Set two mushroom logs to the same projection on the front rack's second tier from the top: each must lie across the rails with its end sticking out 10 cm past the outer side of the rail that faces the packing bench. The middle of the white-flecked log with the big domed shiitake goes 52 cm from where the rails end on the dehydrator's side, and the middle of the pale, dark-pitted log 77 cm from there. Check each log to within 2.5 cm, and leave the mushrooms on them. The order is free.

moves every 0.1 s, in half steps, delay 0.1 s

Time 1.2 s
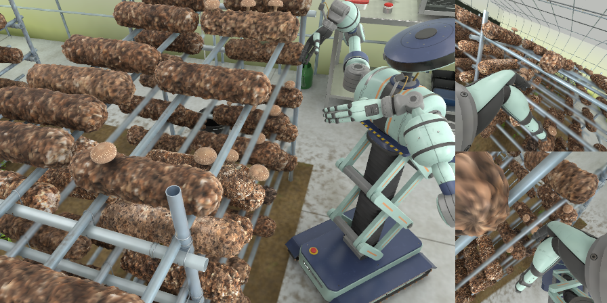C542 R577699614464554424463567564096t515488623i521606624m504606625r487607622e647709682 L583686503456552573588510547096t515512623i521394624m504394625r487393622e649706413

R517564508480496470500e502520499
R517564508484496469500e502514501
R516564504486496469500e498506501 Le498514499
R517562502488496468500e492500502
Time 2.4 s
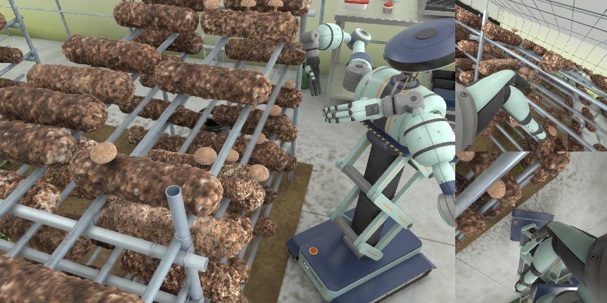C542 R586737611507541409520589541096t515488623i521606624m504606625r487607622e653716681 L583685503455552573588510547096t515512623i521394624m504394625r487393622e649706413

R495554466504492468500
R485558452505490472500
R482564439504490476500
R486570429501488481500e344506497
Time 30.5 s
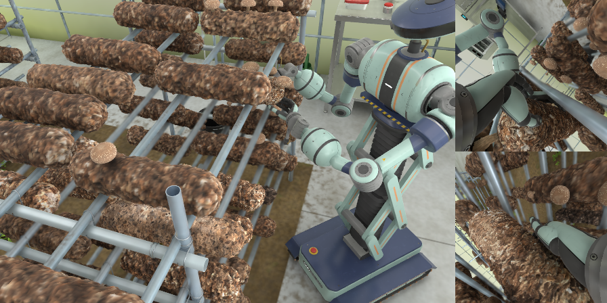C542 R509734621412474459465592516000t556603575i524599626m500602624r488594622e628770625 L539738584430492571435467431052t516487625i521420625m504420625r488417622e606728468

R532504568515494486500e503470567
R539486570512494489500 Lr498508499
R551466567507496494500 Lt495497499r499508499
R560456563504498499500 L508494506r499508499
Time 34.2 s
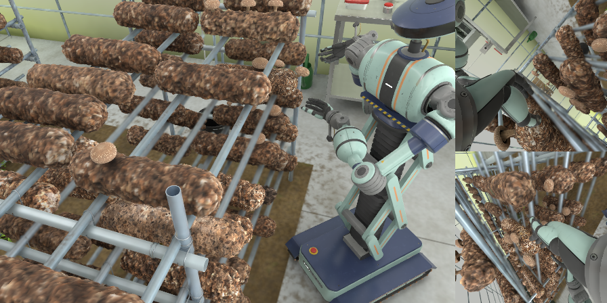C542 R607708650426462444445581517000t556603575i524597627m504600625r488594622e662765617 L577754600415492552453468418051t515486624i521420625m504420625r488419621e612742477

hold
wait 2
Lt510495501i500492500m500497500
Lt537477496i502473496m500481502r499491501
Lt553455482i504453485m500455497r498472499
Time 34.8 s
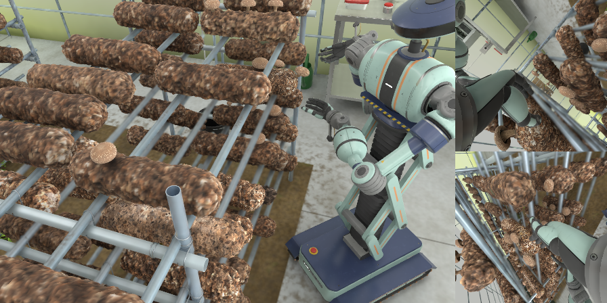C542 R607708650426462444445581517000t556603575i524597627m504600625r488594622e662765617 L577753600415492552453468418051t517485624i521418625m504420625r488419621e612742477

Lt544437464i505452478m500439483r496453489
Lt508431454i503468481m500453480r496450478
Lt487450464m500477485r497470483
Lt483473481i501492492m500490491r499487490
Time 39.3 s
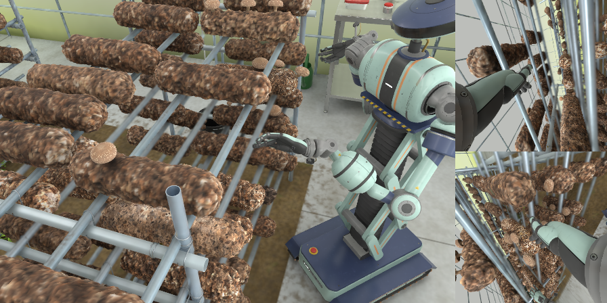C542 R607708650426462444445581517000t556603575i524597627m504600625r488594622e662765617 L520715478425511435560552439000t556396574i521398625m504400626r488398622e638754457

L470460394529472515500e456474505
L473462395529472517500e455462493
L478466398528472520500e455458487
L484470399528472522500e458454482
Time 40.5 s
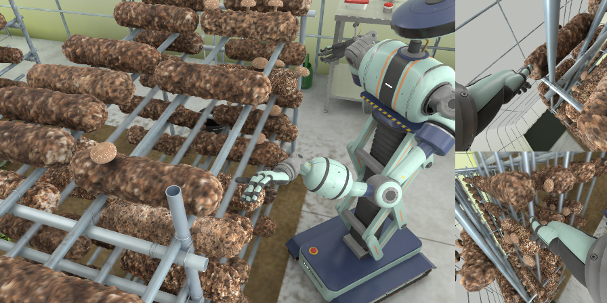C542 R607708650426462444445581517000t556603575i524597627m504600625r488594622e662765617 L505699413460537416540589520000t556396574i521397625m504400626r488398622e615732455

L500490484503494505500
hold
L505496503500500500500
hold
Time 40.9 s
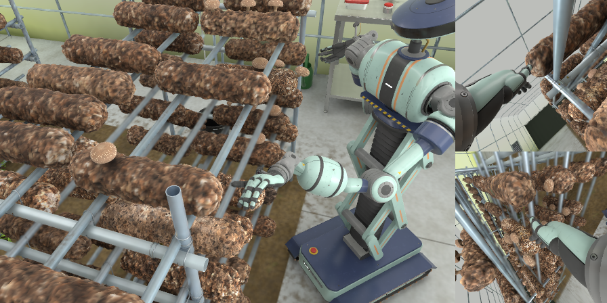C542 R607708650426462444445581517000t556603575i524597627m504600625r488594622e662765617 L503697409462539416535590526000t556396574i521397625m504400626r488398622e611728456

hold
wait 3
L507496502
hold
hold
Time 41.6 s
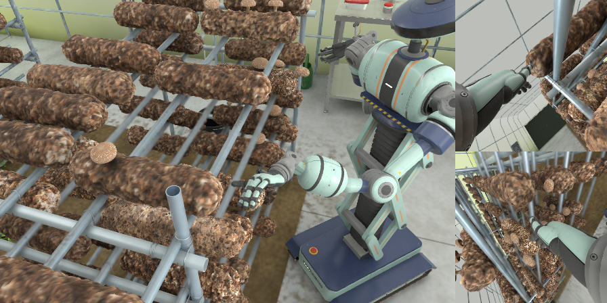C542 R607708650426462444445581517000t556603575i524597627m504600625r488594622e662765617 L503696409462539416536590526000t556396574i521397625m504400626r488398622e611728456

L504496501
hold
R502504501 L504498501
R502512501e491516496 L505510503e487494505
R502528501e491532498 L505526503e487512505
R502544501e489548499 L504542501e487528505
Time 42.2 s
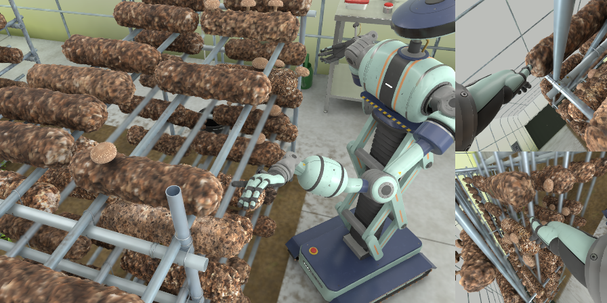C542 R607709650426462444445581517000t556603575i524597627m504600625r488594622e662766616 L503697409462539416535590526000t556396574i521397625m504400626r488398622e611729456

R502554501e488554495 L504550501e487534507
R502552501e488552493 L505550503e487532507
R503546503e491548496 L505544503e487528505
R503540503e492546500 L504536501e486524504
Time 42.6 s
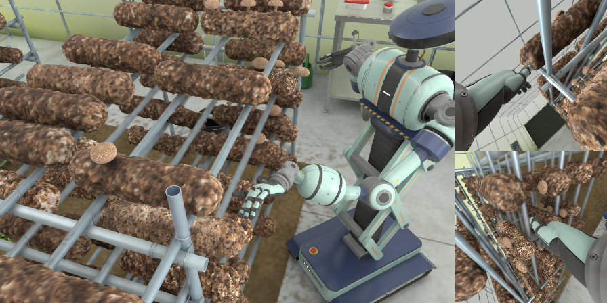C542 R607720650426462444445581517000t556603575i524597627m504600625r488594622e661775615 L503708409462539416536590526000t556396574i521397625m504400626r488398622e612739456

R502538501e492546502 L504536501e485524506
R502540501e490546501 L505536503e487526505
R502540501e491546498 L505538503e487526505
R502534501e492544502 L504532501e487524505
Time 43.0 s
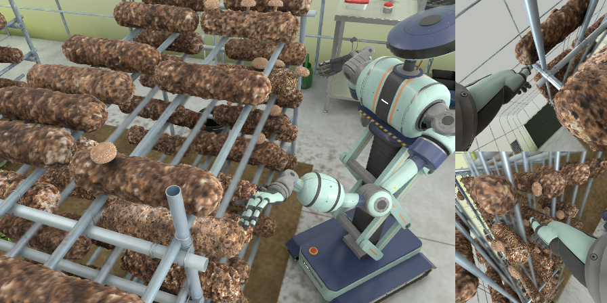C542 R607730650426462444445581517000t556603575i524597627m504600625r488594622e661787615 L503718409462539416536590526000t556396574i521397625m504400626r488398622e612749456

R502520501e494536508 L504518501e485514504
hold
hold
hold
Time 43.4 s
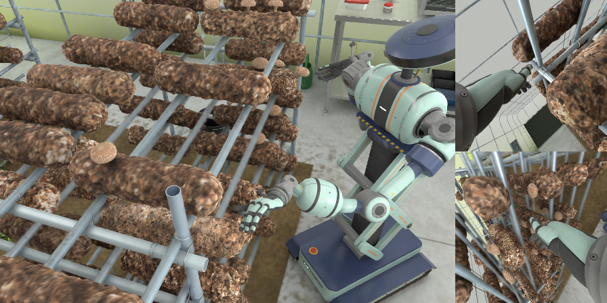C542 R607734650426462444445581517000t556603575i524597627m504600625r488594622e662791617 L503722409462539416536590526000t556396574i521397625m504400626r488398622e611753456

hold
hold
R502502501 L494508500
L481518499
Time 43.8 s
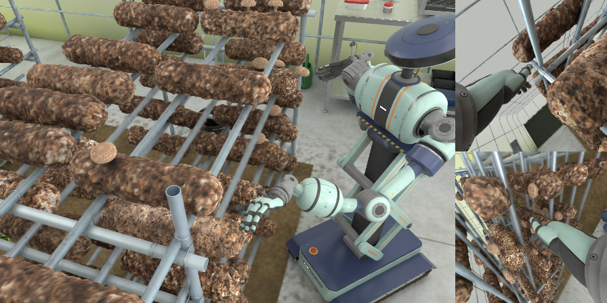C542 R607733650426462444445581517000t556603575i524597627m504600625r488594622e662790617 L503721409462539416536590526000t556396574i521397625m504400626r488398622e611753456

L475530498
L474538496
L481540499
L492542500
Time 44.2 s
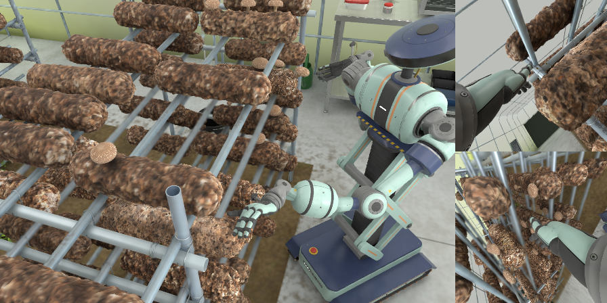C542 R607734650426462444445581517000t556603575i524597627m504600625r488594622e662790617 L497728408462539416536590526000t556396574i521397625m504400626r488398622e608750459

L502542499
L508540498500502500500
L506544492499508498500i500493497
L502548483499514498500i500493497
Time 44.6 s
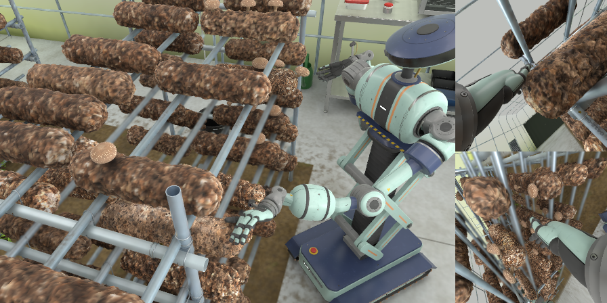C542 R608734650427462444444581517000t556603575i524597627m504600625r488594622e662790617 L496734408461538416534590526000t553394572i521395624m504400626r488398622e608751459

L494546469499524496500i502494497
L487542458498530494500i503494497
L484540453498536492500i505496498
L480536454498538492500
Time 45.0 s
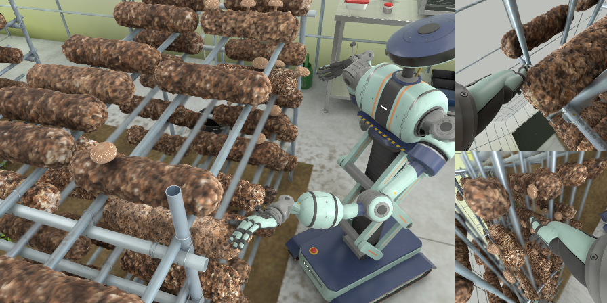C542 R608734651427461444444581517000t556603575i524597627m504600625r488594622e662790617 L494736403445537426536591519000t549391569i521386620m504400626r488398622e614752451

L479530460496538493500
L480526470494536493500
L486518479494528493500
L493508487496520493500
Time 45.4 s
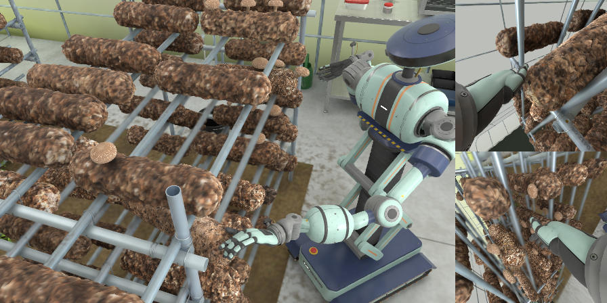C542 R608734650427461444444581517000t556603575i524597627m504600625r488594622e662790617 L488736397426537443540591508000t549391569i523384620m504400626r488398622e615745444

L499494496497510495500
L503480503i502501500
L506464509t502502503i503497499
L514450513t502502502e490476501
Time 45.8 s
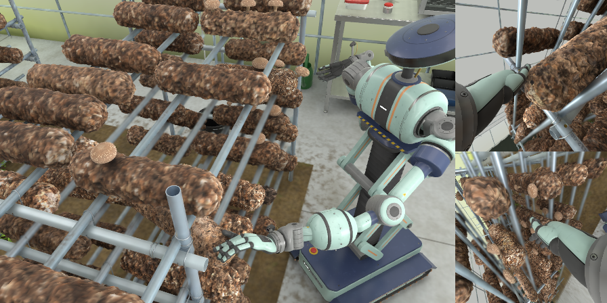C542 R607734650426462444445581517000t556603575i524597627m504600625r488594622e662790617 L486735394423538449542591504000t554394572i524387621m504400626r488398622e615742442

L526442512e497480490
L535440507e503486487
L534448505
L530460505500498500500
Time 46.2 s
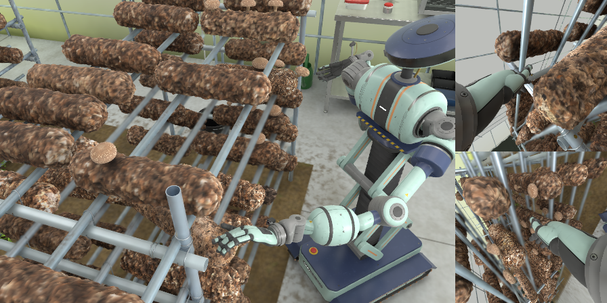C542 R607734650426462444445581517000t556603575i524597627m504600625r488594622e662791617 L488726395424538448543590504000t555396574i527385620m504400626r488398622e617740438

L522474505i500498499
L514484505
hold
hold
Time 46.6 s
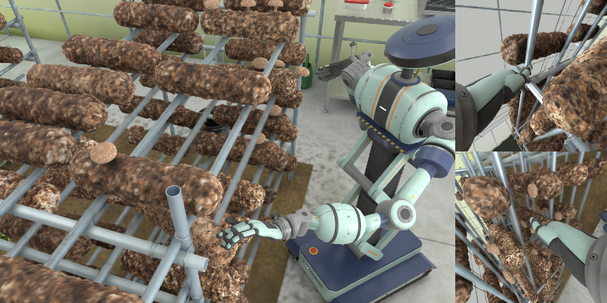C542 R607734650426462444445581517000t556603575i524597627m504600625r488594622e662791617 L490722395424539447543590504000t555396574i527384620m504400626r488398622e620739434

L524486488491492488500
L539486469483484473500
L554490447474478463500
L559508433468478457500
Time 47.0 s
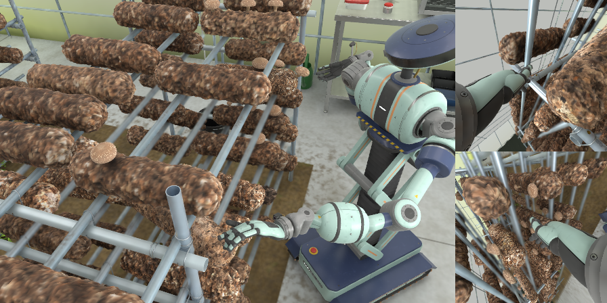C542 R607734650426462444445582517000t556603575i524597627m504600625r488594622e662791617 L494721392431542441551586501000t556396574i527383619m504400626r488398622e623734430

L559522427458476449500
L557532432449478441500
L544534453442484435500e487456499
L528528474437492432500e480456509
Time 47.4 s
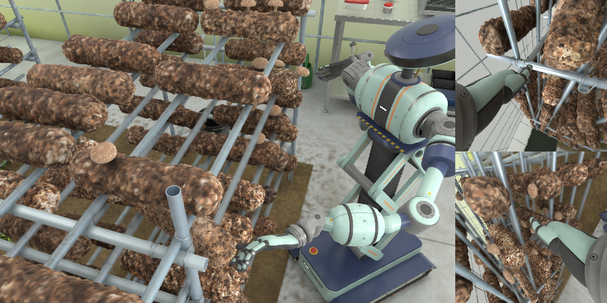C542 R607734650426462444445581517000t556603575i524597627m504600625r488594622e662791617 L506725376458540419579561490000t556396574i527383619m504400626r488398622e630725423

L515522494434498430500e466466519
L507522504435502432500e463472524
L501526510435504432500e454476531
L498528509435506432500e449482534
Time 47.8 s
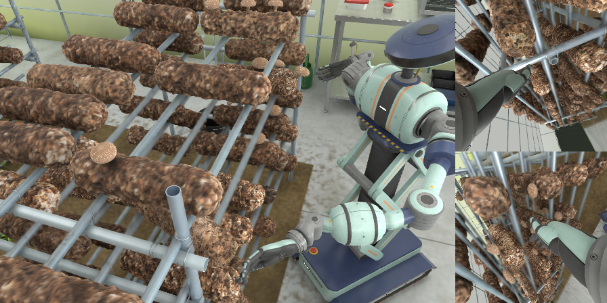C542 R607734650426462444445581517000t556603575i524597627m504600625r488594622e662791617 L510730372475513404597507475000t556396574i527383619m504400626r488398622e630717422

L491532515435510432500e444488539
L485540522435514432500
L471538541437522434500
L461538558440528435500
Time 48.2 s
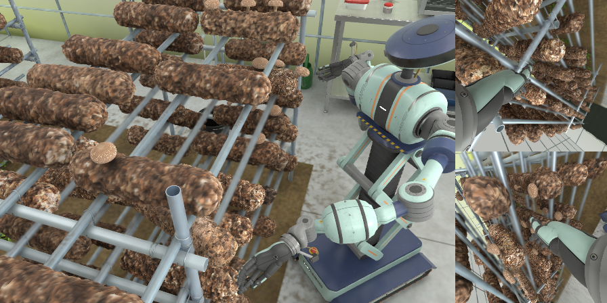C542 R607734650426462444445581517000t556603575i524597627m504600625r488594622e662790617 L507736375467481408584450480000t556396574i527383619m504400626r488398622e625712426

L455526565448532443500
L453518566457534453500
L459510556466532465500
L470508545475526474500e458518546
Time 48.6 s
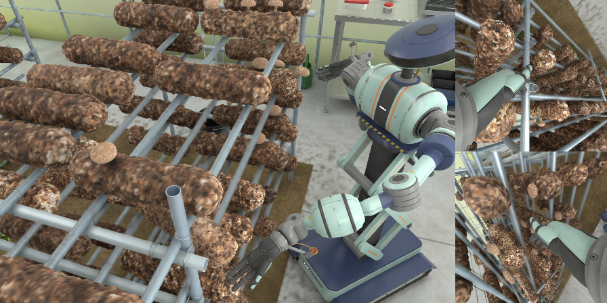C542 R607734650426462444445581517000t556603575i524597627m504600625r488594622e662790617 L496742387437468429553416491000t556396574i527383619m504400626r488398622e617708433

L486504526488516485500e465526534
hold
hold
hold
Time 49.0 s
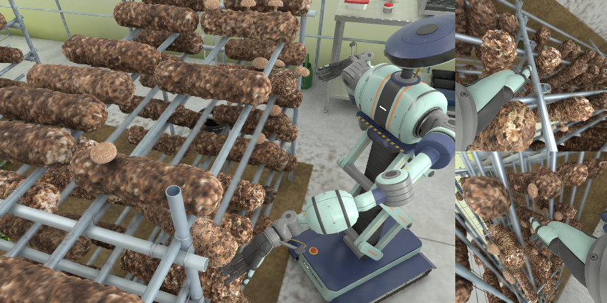C542 R607734650426462444445581517000t556603575i524597627m504600625r488594622e662790617 L490742394425468442542409496000t556396574i527383619m504400626r488398622e614708436

L501500510499498498500
L489496520497496497500e455530551
L478486528497496495500e448534563
L480482528498494494500e450532569
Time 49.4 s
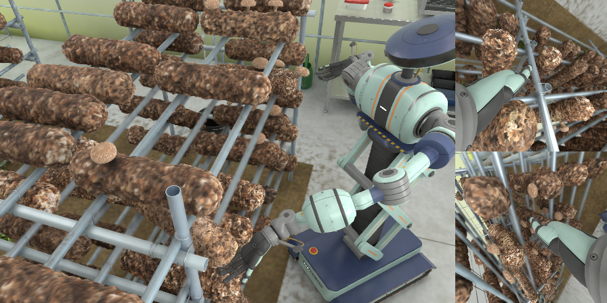C542 R607734650426462444445581517000t556603575i524597627m504600625r488594622e662790617 L487742395425468442541409497000t556396574i527383619m504400626r488398622e612709438

L486470526499496496500e456526563
L496466524e466522550
L512466522499494498500e480506534
L526466528498490501500e491490515
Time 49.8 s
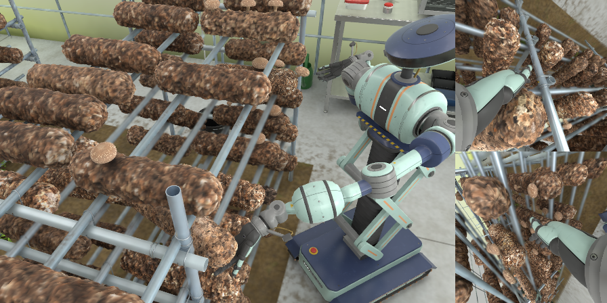C542 R607734650426462444445582517000t556603575i524597627m504600625r488594622e662790617 L481736399426470440538408499000t556396574i527383619m504400626r488397621e606711446

L539468548499484502500r498508502e497480505
L550468564501478504500m499504500r496515503e496478507
L558474580502472506500m498507500e492482517
L561478590502470506500m498508500e482490525
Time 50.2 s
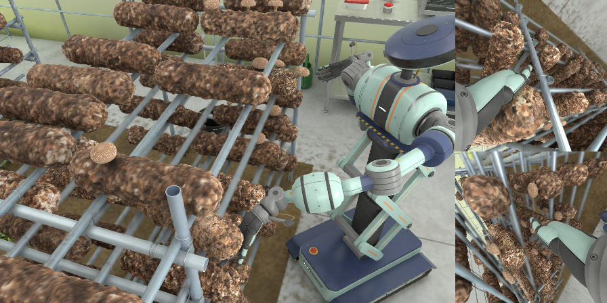C542 R607734650426462444445582517000t556603575i524597627m504600625r488594622e662791617 L487733406433470432537407504000t556396574i527383619m504398625r489392619e608703444

L556484595502468506500m500502500e472494542
L549486595502468506500m501497500r498508502
L544488596502468506500
L540486597502468506500
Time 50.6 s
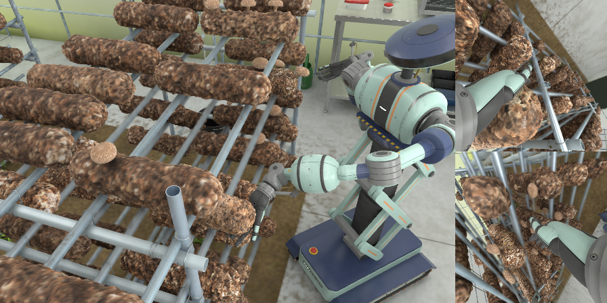C542 R607734650426462444445581517000t556603575i524597627m504600625r488594622e662791617 L498732424449469420537408513000t556396574i527383619m503403625r487400621e606698448

L536488598503468505500
L529490596502470506500m500499500
L523494587502474506500
L518496576502476506500e467556579
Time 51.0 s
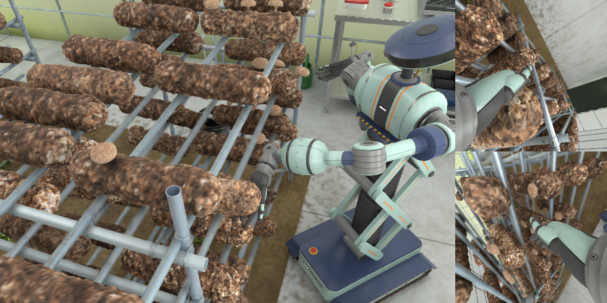C542 R607734650426462444445582517000t556603575i524597627m504600625r488594622e662791617 L505732443468468411534408521000t556396574i527383619m504401625r487399621e599699461

L516500560502482506500e472562565
L513512542502486506500e481560555
L510518524501492504500e486554541
L511522512e492554525
